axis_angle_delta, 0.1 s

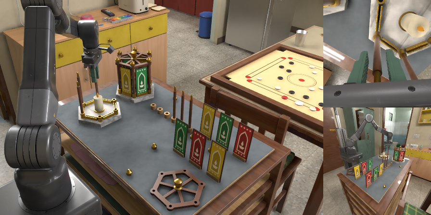R 503 410 152, 0 0 -100, -77 -64 0, 28. Base. Camera -136 -717 830, 57 61 -55, 74 -68 0

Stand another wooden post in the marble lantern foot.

position: 0.0 0.0 1.6
base: 0.0 0.0 0.0
